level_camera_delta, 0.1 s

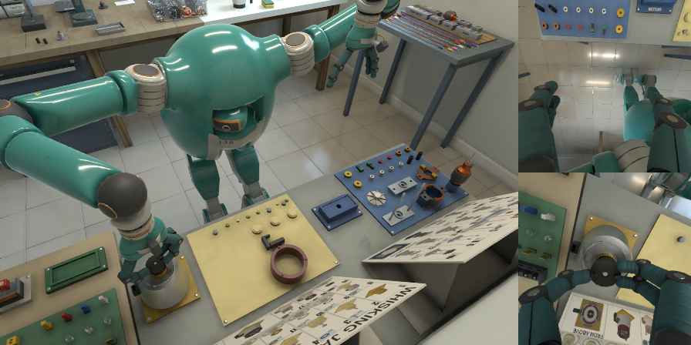R -211 602 298, -1 100 0, 63 1 77, 29, tips 0 -25 129, 12 23 130, -12 21 130. L 273 435 803, 0 100 0, -89 0 -46, 126, tips 0 75 145, 12 -74 147, -12 -74 147. Base. Camera 709, 1 72 69, 100 -1 0

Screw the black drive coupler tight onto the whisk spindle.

R500500500500500500485t500512495i500490496m500491497 L500500500 B500500500
